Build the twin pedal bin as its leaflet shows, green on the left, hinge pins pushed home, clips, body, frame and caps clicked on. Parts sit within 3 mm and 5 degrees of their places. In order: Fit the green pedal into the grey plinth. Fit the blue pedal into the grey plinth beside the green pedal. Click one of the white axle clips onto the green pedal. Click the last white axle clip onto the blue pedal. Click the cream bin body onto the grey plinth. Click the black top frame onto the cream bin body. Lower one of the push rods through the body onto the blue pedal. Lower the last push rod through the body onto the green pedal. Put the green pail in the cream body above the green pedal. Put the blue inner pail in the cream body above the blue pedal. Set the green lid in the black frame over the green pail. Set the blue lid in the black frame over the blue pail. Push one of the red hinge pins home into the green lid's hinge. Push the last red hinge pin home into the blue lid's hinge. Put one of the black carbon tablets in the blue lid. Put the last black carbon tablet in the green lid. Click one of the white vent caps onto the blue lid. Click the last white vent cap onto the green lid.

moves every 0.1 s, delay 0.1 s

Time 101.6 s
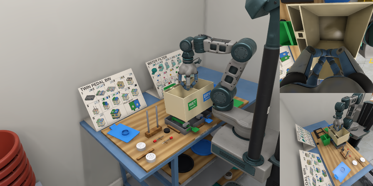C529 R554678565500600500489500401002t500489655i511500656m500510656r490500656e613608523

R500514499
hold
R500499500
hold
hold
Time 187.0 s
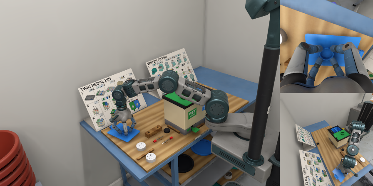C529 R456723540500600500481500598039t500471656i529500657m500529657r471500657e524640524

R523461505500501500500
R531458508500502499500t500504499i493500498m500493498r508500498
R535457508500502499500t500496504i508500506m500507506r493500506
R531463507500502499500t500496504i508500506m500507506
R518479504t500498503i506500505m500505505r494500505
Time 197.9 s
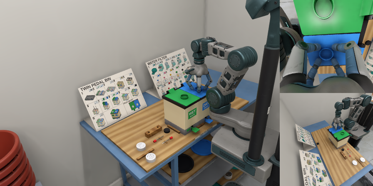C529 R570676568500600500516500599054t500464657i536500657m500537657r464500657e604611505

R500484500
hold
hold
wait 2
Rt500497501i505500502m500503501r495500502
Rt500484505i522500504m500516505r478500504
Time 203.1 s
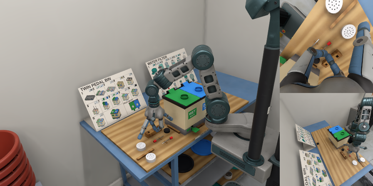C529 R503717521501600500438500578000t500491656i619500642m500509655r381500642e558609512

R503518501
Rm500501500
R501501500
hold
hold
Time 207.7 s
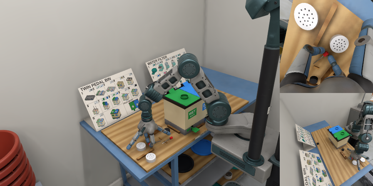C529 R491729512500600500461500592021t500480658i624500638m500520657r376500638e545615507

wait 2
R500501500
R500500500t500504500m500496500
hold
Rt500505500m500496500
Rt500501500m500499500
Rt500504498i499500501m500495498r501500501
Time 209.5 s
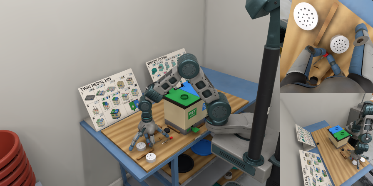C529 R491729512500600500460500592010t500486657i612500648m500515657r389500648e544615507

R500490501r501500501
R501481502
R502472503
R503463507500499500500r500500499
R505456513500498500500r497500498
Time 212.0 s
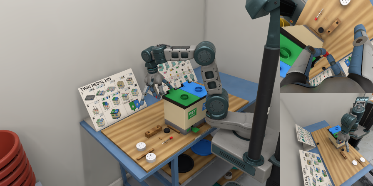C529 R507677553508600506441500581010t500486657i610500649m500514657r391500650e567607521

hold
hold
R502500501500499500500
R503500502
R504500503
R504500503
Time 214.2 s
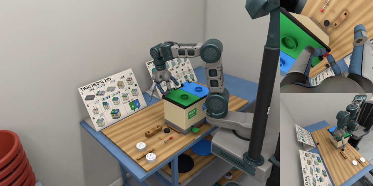C529 R519677562508600506440500580010t500486657i610500649m500514657r391500650e575606524

R505500504
hold
R501501500
hold
hold
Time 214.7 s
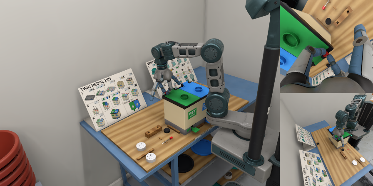C529 R521677564508599506440500580010t500486657i610500649m500514657r391500650e576606524

Rt500501500m500498499
Rt500499500m500501500
Rt500498500m500502500
Rt500497500m500503500
hold
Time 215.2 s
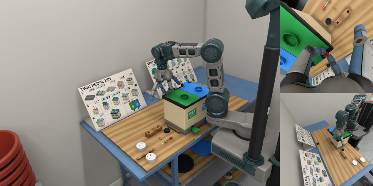C529 R521677564508599506440500580013t500484657i610500649m500516657r391500650e576606524

Rt500497500i504500497m500502500r496500497
Ri508500494m500502500r491500494
Ri508500494
Ri508500494m500502501r491500493
Rt500499501i507500495r494500495
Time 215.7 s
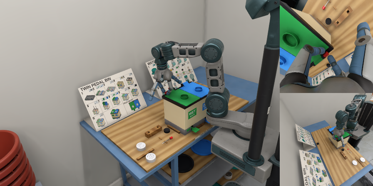C529 R521677564508599506440500580019t500481657i617500644m500519657r383500644e576606524

Ri506500495r495500495
hold
Rr498500498
R500498500500500501500t500499500
R500489500497500504500
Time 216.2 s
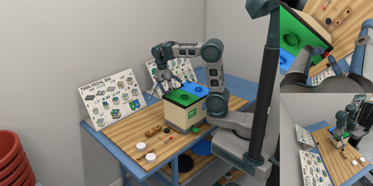C529 R521677564508599506440500580020t500481657i624500639m500520658r377500639e576606524

R500480497495501507500t500505500m500495500r499500499
R500478484496505507500t500505500
R499483468498510504500t500505500m500495500
R496494454499514501500t500501499m500498499
R495505449499516500500t500504498i498500502m500494497r503500503
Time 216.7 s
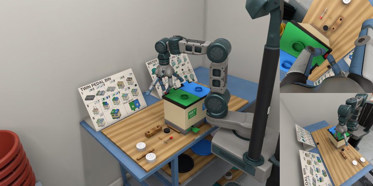C529 R520669555500600501448499585011t500485657i624500638m500515658r376500638e583605520

R495511448499516500500t500502500i500500499m500497499r500500501
R495512447499516500500t500503499i498500502m500495498r504500504e506501472
R495513447500516500500i496500503r506500505
R495516449500516500500t500499501i501500499m500503502r499500499
R496528462500512501500t500501500i501500499m500499500r498500498
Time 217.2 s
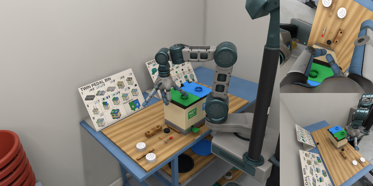C529 R518676524501600501478499598003t500488656i621500641m500510655r381500642e587605504

R498540476499508501500i496500503r502500501
R499549489t500499501i502500498m500502501r497500498
R500553496t500501499i499500500m500498499r499500500
R501555500t500502499i497500502m500498499r503500503
R501554501t500500501i503500498m500501501r498500498
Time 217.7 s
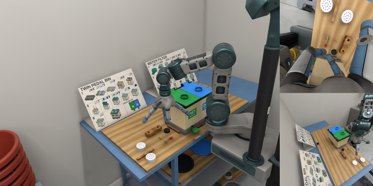C529 R517701518500600500485500599002t500489656i621500641m500510656r378500640e581605503

R501550502i503500498
R502544503t500498501i504500497
R503535504
R503525504
R502513503
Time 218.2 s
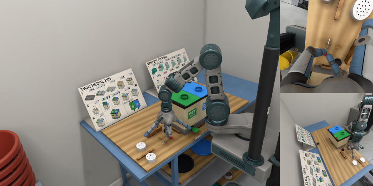C529 R518722519500600500485500599006t500488657i624500638m500512657r376500638e568606507

hold
R501500500
hold
hold
hold
R500500501
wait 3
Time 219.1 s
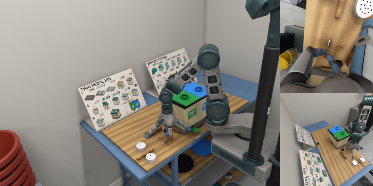C529 R519723519500600500485500599006t500488657i624500638m500512657r376500638e567606507

R499502500500498499500
R499504500500495499500
R499507500500495500500
R500510500500496500500
R500511500
R500510500500500500500
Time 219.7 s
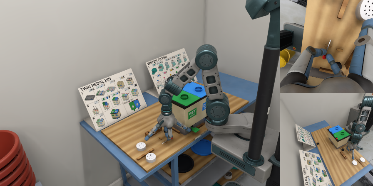C529 R518727519501600500478500598006t500488657i624500638m500512657r376500638e563607508

R505505498500507500500
R509501495500514500500
R511499494500518500500
R512500494500519500500
R512500494500518500500
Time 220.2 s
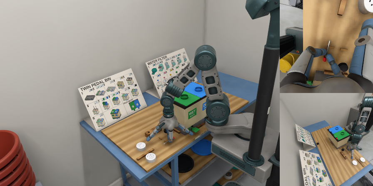C529 R521729517501600500495500600006t500488657i624500638m500512657r376500638e564607507

R512500493501518500500
R512500493501519500500e507498483
R512500494500519500500e505499477
R512500493500518500500e505500477
R511499494500516500500e506500481
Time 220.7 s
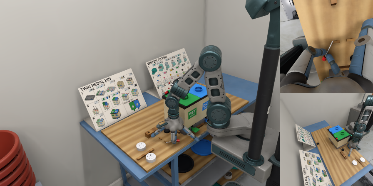C529 R528729514500600500532500595006t500488657i624500638m500512657r376500638e569606498

R507498497500510500500e505500487
R503496499t500494500m500507500e504500492
R500493500t500492500m500508500e505500494
R501492500e507499493
R506493498e509499490
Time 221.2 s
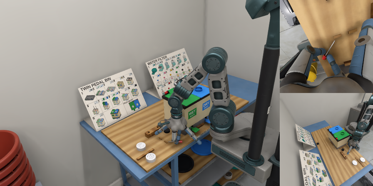C529 R530727513500600500543500590017t500482657i624500638m500518657r376500638e572606493

R510494495500499500500e511499488
R510496495e510499489
R508498496500499499500
R505499498
hold
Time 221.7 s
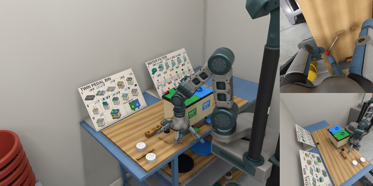C529 R534725511500600500542500591021t500480657i624500638m500520657r376500638e577605488

hold
hold
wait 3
R500500501500496500500
R501501502500492500500
R502501503500489501500e500500497
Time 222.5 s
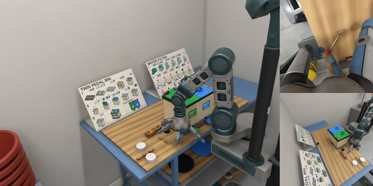C529 R535724511501600500540500592022t500480657i624500638m500520657r376500638e577605489

R502501503501488501500
R502502502501488500500
R502503502500489500500e497502498
R501506503500491500500
R502508500500494500500
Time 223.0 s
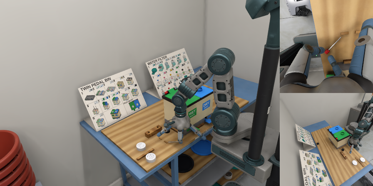C529 R535726512500600500520500598022t500480657i624500638m500520657r376500638e576606488

R500509501
R500508501e493503501
R500505500
hold
Rm500499500
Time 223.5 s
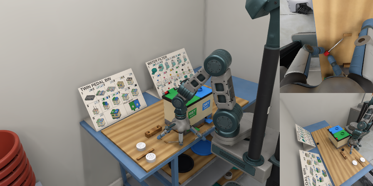C529 R536729513500600500515500599021t500480657i624500638m500520657r376500638e573607489

Rt500503499i498500502m500495498r502500502
Ri496500504r504500504
Ri495500505r506500505
Rt500499501i502500498m500503502r499500499
Rt500503501m500499502r497500497
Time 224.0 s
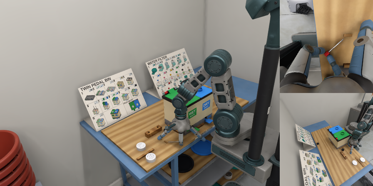C529 R536729512500600500515500599016t500481656i621500641m500516655r379500641e573607489

hold
Rt500504501m500496501
R501501501t500502499m500498499
Rt500505498i498500502m500494497r503500503
Rt500505497i495500504m500494497r506500505
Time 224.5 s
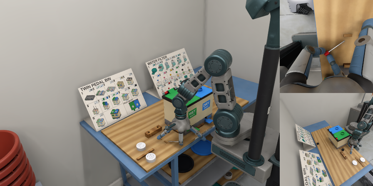C529 R536729512500600500515500599012t500483658i624500638m500515657r376500638e573607489

Ri494500505r507500506
Rt500504499i494500505r507500505
Rt500503499i493500505r507500505
Ri493500505r507500505
Ri494500504
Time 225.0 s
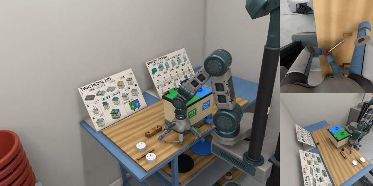C529 R536729513500600500515500599010t500485657i616500645m500513657r386500646e573607489

R500500500i495500503
R499494499
R499486498e511499486
R499475497e518499479
R499465496e523497477
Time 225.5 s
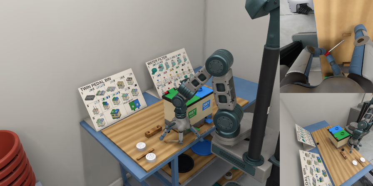C529 R536727512500600500515500599010t500485657i610500649m500513657r390500649e575606486

R498454498
R499445500
R500438500
R500435502500499499500
R500437513500497499500
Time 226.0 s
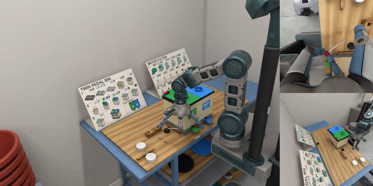C529 R535698511499600501515500599009t500485657i609500649m500513657r390500649e592605473

R501442526499494499500
R503451540499490499500
R505460551499488499500
R508472559500486499500
R511483564500484499500
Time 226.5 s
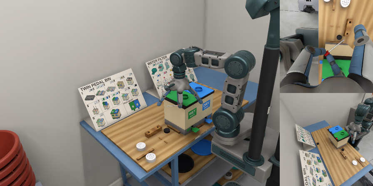C529 R537672529500600500500500600009t500485657i609500649m500513657r390500649e587605480

R515491566500483500500
R519495566500483500500
R523498564500484500500
R525499562500484500500
R528499561501483500500
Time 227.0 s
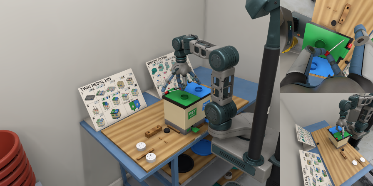C529 R544668559500600499473501596009t500485657i609500649m500513657r390500649e580605497

R531498560501483500500
R534499558501483500500
R537500556501484500500
R539502552501484500500
R538504547501485500500
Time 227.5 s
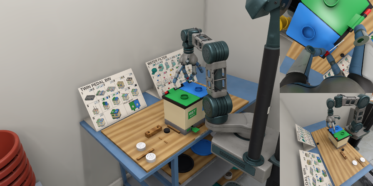C529 R560668590500600499445500583009t500485657i609500649m500513657r390500649e578606521

R531512537499489501500
R522520525498493503500
R512522513496496505500
R505519504496499505500
R501511500497500504500
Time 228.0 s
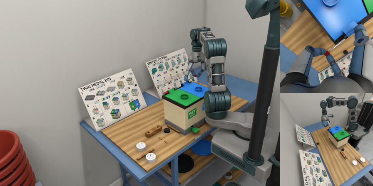C529 R574675607496600495430501572009t500485657i609500649m500513657r390500649e584608541

hold
R500501499
hold
hold
hold
